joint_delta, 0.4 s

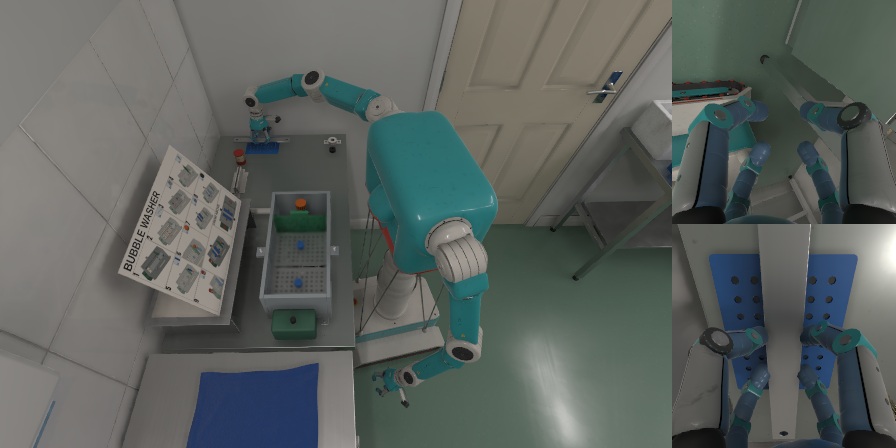R joints 60 72 -81 43 110 -70 -53, 469 -657 838, 1 1 -100, 84 54 1, 37, tips 0 -25 123, 25 0 123, 0 25 123, -25 0 124. L joints -12 24 -32 46 -36 6 -53, 176 371 413, 45 -15 -88, 57 80 16, 40, tips 0 27 123, 26 0 123, 0 -26 123, -26 0 123. Torso joints 442. Base. Camera 394 634 1883, -12 -58 -81, -98 21 -1

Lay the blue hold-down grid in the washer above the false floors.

R549587510645469459585483t500531479i458500468m500459468r542500467 L500499501499500501499499t500500499i500500500m500500500r500500500 B500500500
